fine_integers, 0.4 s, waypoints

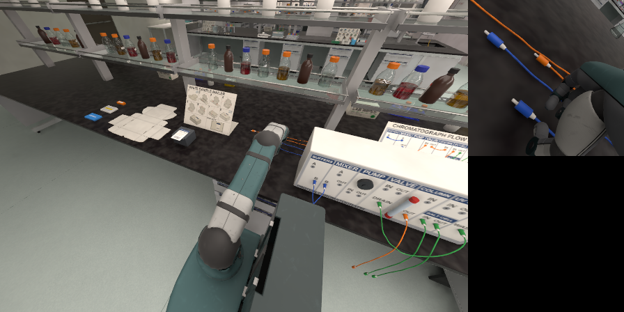R 25 -757 831, 2 0 -100, -9 -100 0, 11, tips 17 28 106, 18 66 108, 6 43 74. Base. Head -66 46. Camera -27 99 1559, 29 -64 -72, -91 -41 0
2492,-75721,83130,31367,-1465,307,1121,1715,2840,10610,1754,6588,10783,639,4334,7406,0,0,0,-11492,7981

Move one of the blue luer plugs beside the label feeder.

4111,-76722,80820,31339,-1621,676,1119,1663,2815,10689,1747,6672,10788,639,4339,7422,24,0,0,-11465,7980
